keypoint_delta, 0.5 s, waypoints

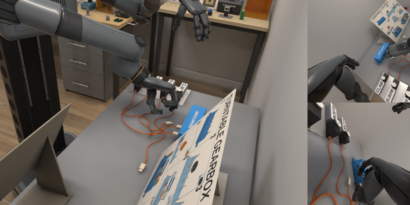R 84 516 728, 29 84 -46, 94 -16 30, 12, tips 18 26 108, 26 66 109, 6 44 75, -13 40 66. L 148 320 961, 0 100 0, -71 0 71, 96, tips 17 13 122, 29 -106 123, 6 -107 125, -18 -107 121. Base. Camera 564, 4 55 84, 100 -8 0

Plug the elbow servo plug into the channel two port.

R483509484544495515539493542t500500500i500500500m500500500r500500499 L500500500 B500500500
